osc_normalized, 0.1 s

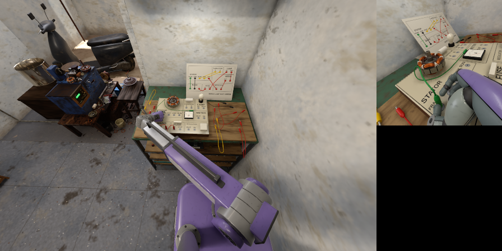R 668 438 922, 69 31 -65, 34 -94 -9, 4, tips 18 30 104, 18 65 105, 7 34 81, -8 29 74, -18 31 66. Base. Head 2 55. Camera 28 176 1666, 58 2 -82, 4 -100 0

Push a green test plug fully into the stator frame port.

[0.000, 0.000, 0.000, 0.000, 0.000, 0.000, 0.93, 0.000, 0.000, 0.000, 0.000, 0.000, 0.000, 0.000, 0.000, 0.000, -0.004, 0.004, 0.009, -0.001, 0.003, 0.007, 0.000, 0.000, 0.000, 0.000, 0.000]
